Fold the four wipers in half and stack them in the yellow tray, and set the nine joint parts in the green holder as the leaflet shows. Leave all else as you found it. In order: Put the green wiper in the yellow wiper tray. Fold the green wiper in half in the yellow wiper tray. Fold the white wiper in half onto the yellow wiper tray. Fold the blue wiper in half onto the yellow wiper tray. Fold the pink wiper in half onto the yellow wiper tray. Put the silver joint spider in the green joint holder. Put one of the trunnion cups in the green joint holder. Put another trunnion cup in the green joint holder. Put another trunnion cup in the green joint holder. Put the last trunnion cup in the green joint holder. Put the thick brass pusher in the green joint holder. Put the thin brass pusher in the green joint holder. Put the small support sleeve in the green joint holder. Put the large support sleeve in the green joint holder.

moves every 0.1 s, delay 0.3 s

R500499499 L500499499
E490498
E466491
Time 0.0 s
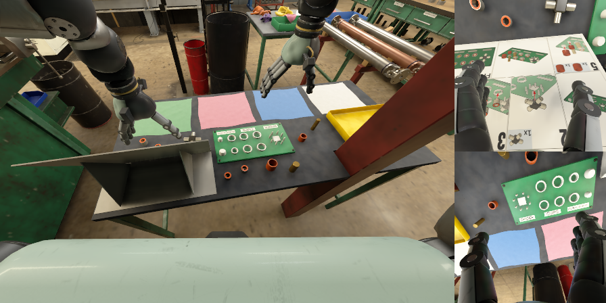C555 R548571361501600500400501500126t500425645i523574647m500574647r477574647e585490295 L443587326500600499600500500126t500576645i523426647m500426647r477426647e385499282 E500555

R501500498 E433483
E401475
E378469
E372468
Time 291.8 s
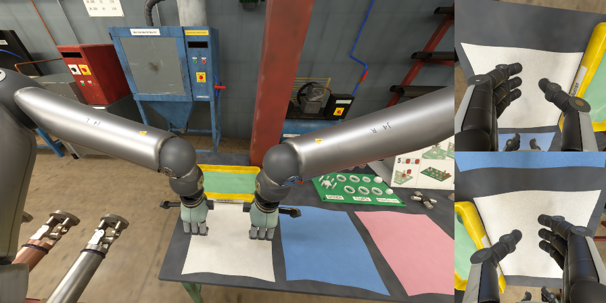C537 R525624311500599510492510401030t500476645i523523647m500523647r477523647e588515298 L476623314501600510508490599031t500525645i523476647m500477647r477477647e410521313 E506537

R501516492 L501517491e510507506
R500515494 L500516493e507509506
R500513495 L499512496
R499509497 L500509497
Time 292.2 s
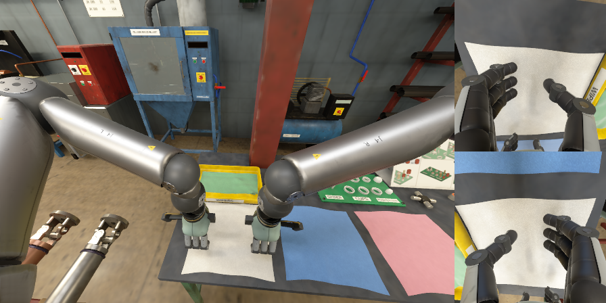C537 R526632307500599510492510401040t500470645i523528647m500528647r477528647e588520301 L477631309501600510508490599040t500529645i523472647m500472647r477472647e414525316 E506537

R500504499
R500501499 L500501498
hold
L500499499
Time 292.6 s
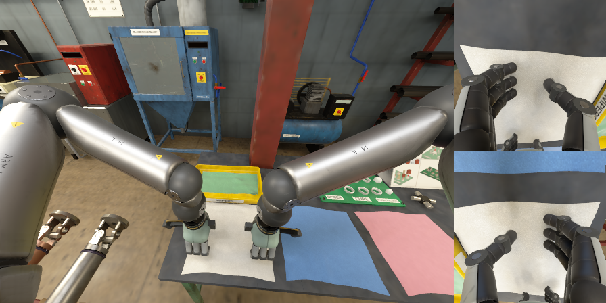C537 R526636306500599510492510401040t500470645i523528647m500528647r477528647e587523303 L477635308501600510508490599040t500530645i523472647m500472647r477472647e416528318 E506537

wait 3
L501499500
hold
hold
L500500499
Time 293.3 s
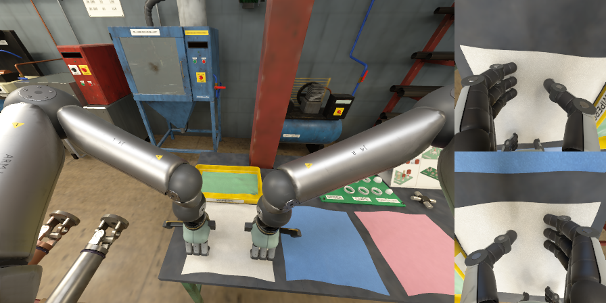C537 R526636305500599510492510401040t500470645i523528647m500528647r477528647e586523303 L477635308501600510508490599040t500530645i523472647m500472647r477472647e415528318 E506537

hold
R500500499
R500501499 L500501499
R500502499 L500502499
R500502499 L500502499
R500502499 L500502499
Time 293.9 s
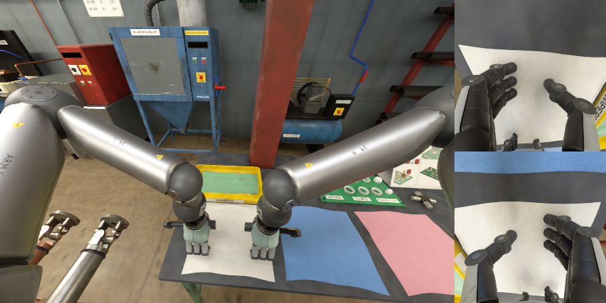C537 R526636306500599510492510401040t500470645i523528647m500528647r477528647e586523303 L477635308501600510508490599040t500530645i523472647m500472647r477472647e416528318 E506537

R500502499 L500502499
R501502499
L500500499
hold
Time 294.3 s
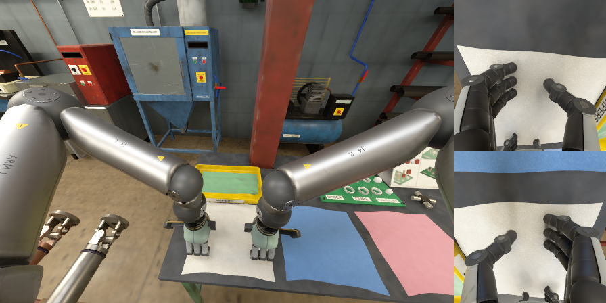C537 R526637305500599510492510401040t500470645i523528646m500528647r477528647e586524303 L477637308501600510508490599040t500530645i523472647m500472647r477472647e416529318 E506537

hold
R501502502 L500501501
R501502504 L500501503
R501502505 L500501505
R501502506 L500501506501500500500i500501500m500501499
